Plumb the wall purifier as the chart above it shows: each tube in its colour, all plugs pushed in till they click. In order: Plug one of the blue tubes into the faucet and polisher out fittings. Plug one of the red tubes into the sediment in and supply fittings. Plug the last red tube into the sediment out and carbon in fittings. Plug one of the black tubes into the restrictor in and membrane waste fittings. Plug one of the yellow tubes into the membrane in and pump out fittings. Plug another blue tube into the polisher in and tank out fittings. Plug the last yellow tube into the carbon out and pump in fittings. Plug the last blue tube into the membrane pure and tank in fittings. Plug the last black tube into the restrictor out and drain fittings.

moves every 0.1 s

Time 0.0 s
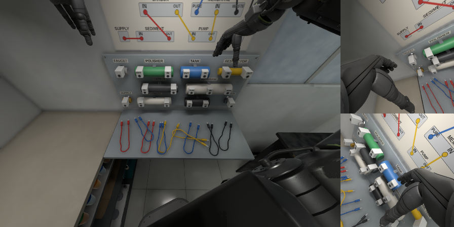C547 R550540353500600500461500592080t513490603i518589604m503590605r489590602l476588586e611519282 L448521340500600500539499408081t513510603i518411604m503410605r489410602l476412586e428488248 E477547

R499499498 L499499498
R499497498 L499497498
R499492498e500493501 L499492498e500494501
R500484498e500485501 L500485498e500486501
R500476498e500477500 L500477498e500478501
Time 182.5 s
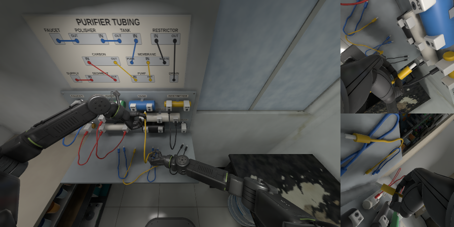C543 R474653330443505582422529444000t515530590i516544591m505536560r492534554l482533548e577617270 L475596341597518517519402499000t515467589i516454591m506462553r491464547l482465543e388576275 E500544

R520505503530486486500m500500497r500500498l501500498 L519562499497493472500
R521505504531486485500i503486491r500500498 L524563505495495472500
R521505504531486485500t502515492m500500497r500500498l500500498 L527561511492497473500
R521504505532486485500t502516491i503485490r500500498l500500498 L528558517491498475500
R521504505532486485500m500500498r500500498 L524547519492499480500
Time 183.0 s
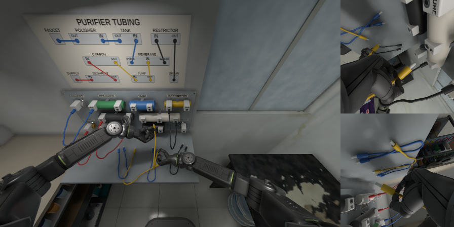C543 R482654331425484565445569453000t515530590i516544591m505536556r492534551l483533545e581616270 L484622344595479524477403506000t515467589i516454591m506462553r491464547l482465543e398597271 E500544

R521504505531485485500t502517490i504484489m500500498r500500498l500501498 L519534521494500486500
R521503505531486485500t502518489i504483488m500501498 L512519520
R519503504531486485500r499501498 L507509519
R517502504528487487500t502519488i504482487m500501499l500501499 L503502513499500499500
R514502503523489489500t502520487i504482486
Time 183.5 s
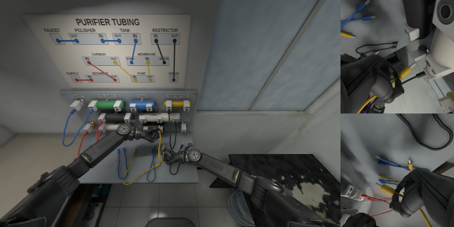C543 R489656332410479539469593481000t515530590i516544591m505537553r491534548l482534543e585614270 L489631352592469525465407512000t515467589i516454591m506462553r491464547l482465543e410605275 E500544

R509501502515493493500t503521487i505481485r500501499
R504500500t503521486l500501500
Rt503522486i505480484r500501500 L500499499
Rt503522485i505480483r500501500
Rt503523485i505479483
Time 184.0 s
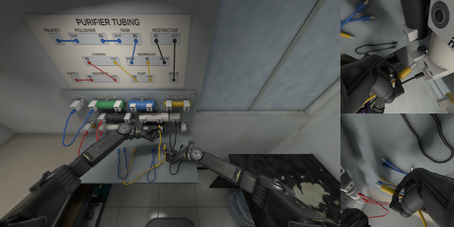C543 R491656333407480531476597492000t515530590i516544591m505538553r492535547l482535543e586614270 L489631353592469525465407512000t515467589i516454591m506462553r491464547l482465543e411605276 E500544

Rt503523484i505479482
Rt504524483i506478481 L500499500503500500500
Rt504525482i506478480 L501499501507500500500
L501500502511500500500
Rt504526481i506477479 L501500503514501501500
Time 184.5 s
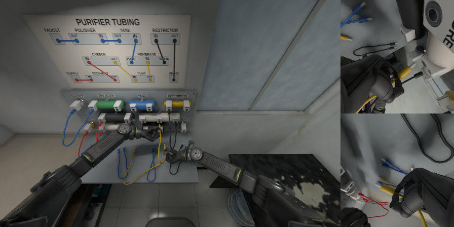C543 R491656333407480531476597492000t515530590i516544592m505538553r492536547l482535543e586614270 L489631353592467523465407506000t515467589i516454591m506462553r491464547l482465543e411606276 E500544

Rt504526480 L500500503515501501500
Ri506476478 L500500502514501501500
Rt504527479i506476477 L501500501510500500500
L501499500506500500500
Rt505527478i507475476
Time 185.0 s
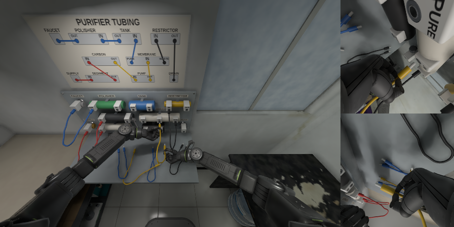C543 R491656333407480531476597492000t515531590i516544592m505538553r492536547l482535543e586614270 L489631354592465517466406491000t515467589i516454591m506462553r491464547l482465543e413608275 E500544

Rt505528477i507475475
Ri507474474
Rt505528476
hold
L500498501499500499500
L499497502497500498500
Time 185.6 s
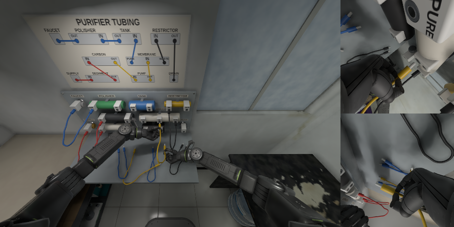C543 R491656333407480531476597492000t515531590i516545592m505538553r492536547l482535543e586614270 L489631354592464516465407491000t515467589i516454591m506462553r491464547l482465543e413608275 E500544

L499497504
L500498505
L501499506
L501499506
hold
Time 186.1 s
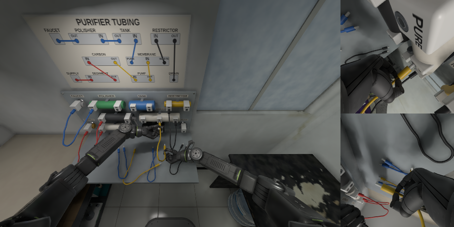C543 R491656333407480531476597492000t515531590i516545592m505538553r492536547l482535543e586614270 L489630357591463517464407493000t515467589i516454591m506462553r491464547l482465543e415607277 E500544

L500499502
hold
hold
hold
L496500501495498500500e496495503
L494501502491497501500
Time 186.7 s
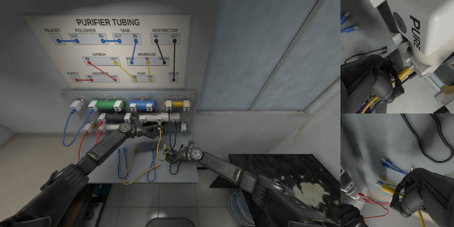C543 R491656333407480531476597492000t515531590i516545592m505538553r492536547l482535543e586614271 L489630357591464518464407494000t515467589i516454591m506462553r491464547l482465543e415607278 E500544

L493500504488494503500
L496500507488492506500
L498499510489489509500
L500499511492487510500
L499498511496492503500
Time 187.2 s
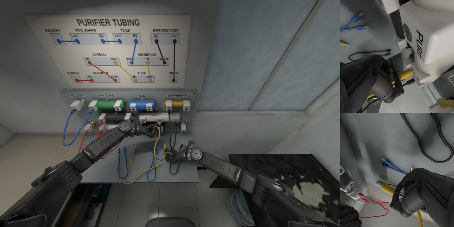C543 R491656333407480531476597492000t515531590i516545592m505538553r492536547l482535543e586614271 L488631360591474531471404504000t515467590i516454591m506462553r491464547l482465543e410603279 E500544

L498498513499498495500
L498499513501501497500
L499499511501501503500
L498500511501500501500
L498501511500500495500
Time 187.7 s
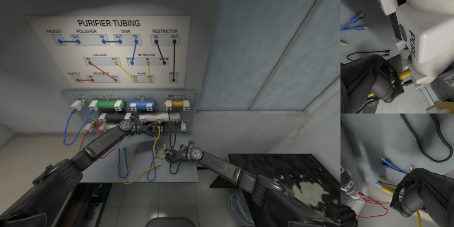C543 R491656334407479531476597492000t515531590i516545592m505538553r492536547l482535543e585614272 L488631363591475534472404505000t515466589i515452591m506462553r491464547l482465543e412603282 E500544

L498501511500500493500
hold
hold
hold
hold
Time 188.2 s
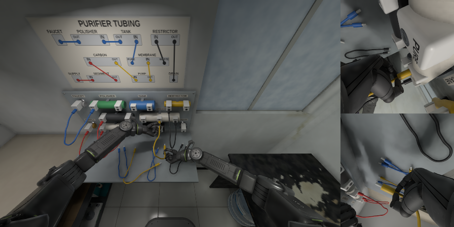C543 R491656334407479531476597492000t515531590i516545592m505538553r492536547l482535543e585614273 L488631364589470534467406505000t515466589i515452591m506462553r491464547l482465543e413605282 E500544

R492502515 L499501505t505477482i507527479m500500501
R484502527 L498501498t502489493i503514491m500501504r500500502l500500502
R476501538 L489504491500500499500t500506500i500496499m499499506r500502506l501502506
R473500541 L479507482t499513501i498489501m499501508r500502507l500501504
R478499536 L471507467501502501500t499514501i498487500m500502504
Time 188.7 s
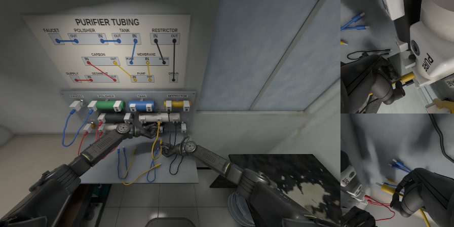C544 R484656344407479530476597491000t515531590i516545592m505538553r492536547l482535543e576614275 L484632358589470535466406505007t514475590i515446591m505463560r492466553l482467548e410605275 E500544

R485498528 L467506454503504504500t500509501i499491501m500501503l500500501
R493497521 L463500454506508511500t500503500i500498500r500500502
R498498517 L459495463510513518500r500500501l500500501e462473483
R500499513 L456492472512517523500t500499500l500500501e465466492
L453491478514519526500e468463495
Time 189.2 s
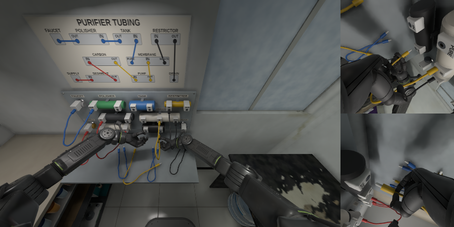C543 R482656353407479531476597492000t515531590i516545592m505538553r492536547l482535543e566613282 L468632343597486519486401498015t514480590i514442591m505464562r492466555l482467549e395598266 E500544

L453491478514520527500m500500501
L453489477514520527500l501500501
L454489476514520527500
L454489476514520527500
L454489477515520527500
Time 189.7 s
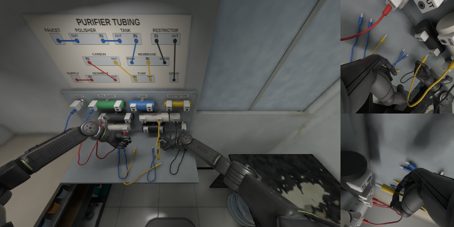C543 R482656353407480531476597492000t515531590i516545592m505538553r492536547l482535543e566612282 L449630333597522493520405477014t514479590i514442591m505464563r492466555l482467550e384584261 E500544

L455489477514520528500
L455489477514520528500
L457490477514519527500
L462491479512517523500
L470492482510514519500
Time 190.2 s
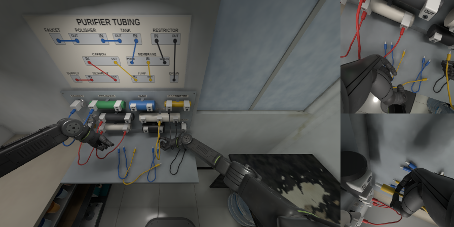C543 R482656353407480531476597492000t515531590i516545592m505538553r492536547l482535543e566612282 L430627324578558477542424452014t514479590i514442591m505464563r492466555l482467550e377571253 E500544

L481495488506509512500
L491497494503505507500
hold
hold
hold
hold
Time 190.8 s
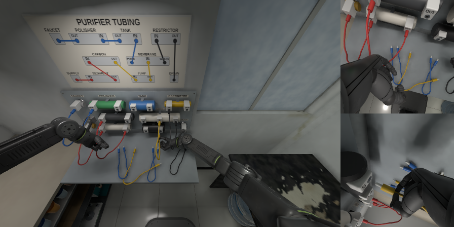C543 R482656353407480531476597492000t515531590i516545592m505538553r492536547l482535543e566612282 L426627322572565475545429446014t514479590i514442591m505464563r492466555l482467550e376568251 E500544

L501499498
R502499499
R504499502500501500500
R507500505500502500500
R507500507
R505499507501502500500
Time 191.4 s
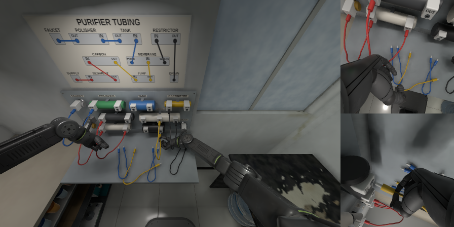C543 R483656355408480532476597492000t515531590i516545592m505538553r492536547l482535543e566612282 L426627322572565475545429446014t514479590i514442591m505464563r492466555l482467550e375568251 E500544

R503499506
R501499505
R501499505
R501499505
hold
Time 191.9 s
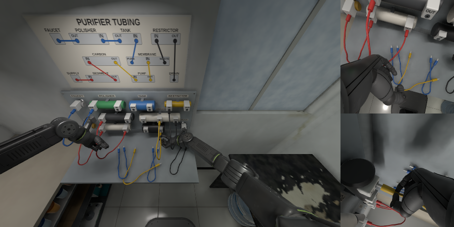C543 R484656358408480533476597493000t515531590i516545592m505538553r492536547l482535543e564612284 L426627322572565475545429446014t514479590i514442591m505464563r492466555l482467550e376568251 E500544

hold
hold
hold
R500499504499504497500
R500499508498508494500e506491509
R500499511498510490500e509486513
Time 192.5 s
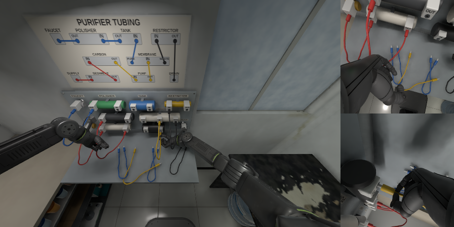C543 R483656359408482536478597493000t515531590i516545592m505538553r492536547l482535543e564611285 L426627322572565475545429446014t514479590i514442591m505464563r492466555l482467550e376568251 E500544

R501499512498510490500
R502498512499506497500
R503498513500502505500
R503499513500500503500
R503499511500500497500
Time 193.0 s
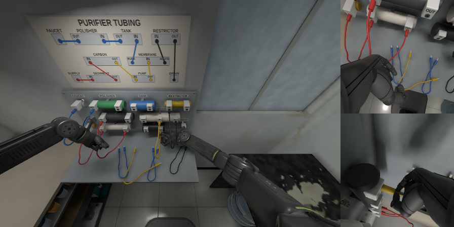C543 R483656362410486542481598493000t514532590i516546591m505538553r492536547l482535543e564609288 L426626323572565475545429446014t514479590i514442591m505464563r492466555l482467550e376568252 E500544

R502499512500500499500
R502501512500500505500t505526478
R502501512500501507500
R502501512500501505500
hold
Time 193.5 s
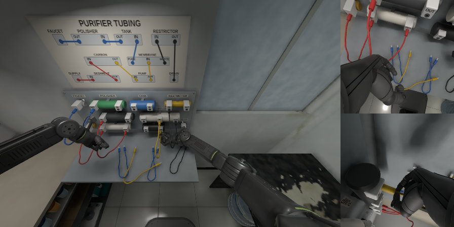C543 R483656364411484542479598493000t514533589i516547591m505538553r492536547l482535543e562610289 L426626323572565475545430446014t514479590i514442591m505464563r492466555l482467550e376568253 E500544

hold
hold
R502500505t506526479i507473477 L507517499504494502500
R503500498t504519488i505479485m500500502r500500501l500500501 L513534494509487504500
R511502491t501504498i501496497m500500505r500499505l500499502 L519551490513481507500
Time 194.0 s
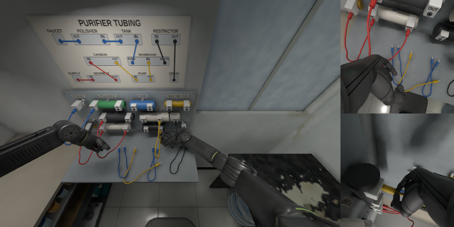C543 R483656362411483543478597493000t514533590i516547591m505538553r492536547l482535543e563610287 L428631322571568482550432446014t514479590i514442591m505464563r492466555l482467550e375568251 E500544

R521503483t500490501i499510500m500498507l501498506 L521558487516477510500
R529504468500499501500t500487502i499513500m500500504r500499506l500498504 L519562487518474512500
R533503454501498500500i498512501m500500502r500499504 L515562489519472513500
R536497449502492499500t500494500i499505501m500500503l500500501e552498475 L507560497519471515500
R538491451504485497500t500499499l500500501 L497558508517471517500
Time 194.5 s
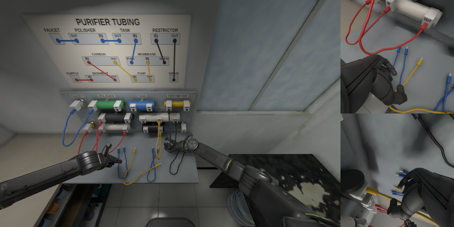C543 R493657349410484541479597493015t514520592i514559592m505537560r492534555l482533548e579612278 L433656318558578522577455456014t514479590i514442591m505464563r492466555l482467550e378581248 E500544

R541487455505480496500r500500501l501500502 L486554520515471520500e535561512
R542485456505477495500m500500501 L477548530513471522500
R543484455505477495500 L469539537510472523500
R543483456505477495500 L464530541507474522500e547549517
R537485460505479496500 L464520538505478520500e546543513
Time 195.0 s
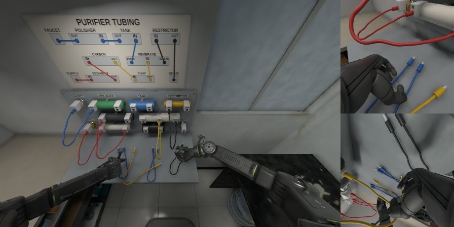C543 R510652330401489513488599494015t514520591i514559592m505536562r492534556l482533550e599605270 L422676331521583551598486484014t514479590i514442591m505464563r492466555l482467550e393603254 E500544

R530488468504483497500 L468514532502483516500e541535509
R519492479503489498500 L478508519501489510500e528522507
Le516512504
L495501503
R500499498500498500500
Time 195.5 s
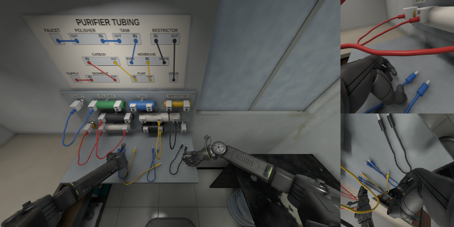C543 R517649321400492498492600496015t514520591i514559592m505536562r492534556l482533550e605601266 L413679340501584555600499499014t514479590i514442591m505464563r492466555l482467550e404612256 E500544

hold
hold
hold
hold
L496505505497499500500
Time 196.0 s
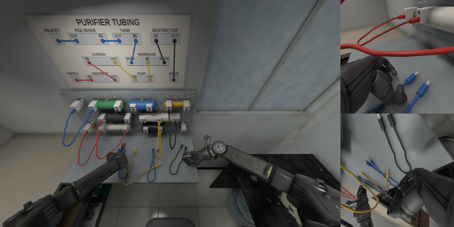C543 R517649321400492497492600496015t514520591i514559592m505536562r492534556l482533550e605601267 L413680340501584555600500499014t514479590i514442591m505464563r492466555l482467550e404612256 E500544

L494510511494499500500
L493514513494498500500
L495514511495499500500
L498513506
L499512503
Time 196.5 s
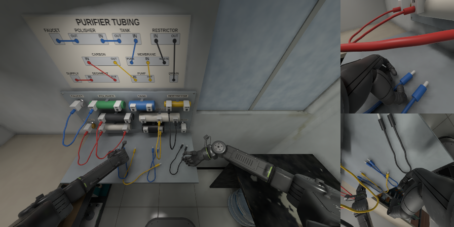C543 R517649321400492497492600496015t514520591i514559592m505536562r492534556l482533550e605601267 L411685344500587549600500501014t514479590i514442591m505464563r492466555l482467550e408614261 E500544

hold
L500504500
hold
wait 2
L500499498t500498500i500502500
L500499497t500495500i500505500
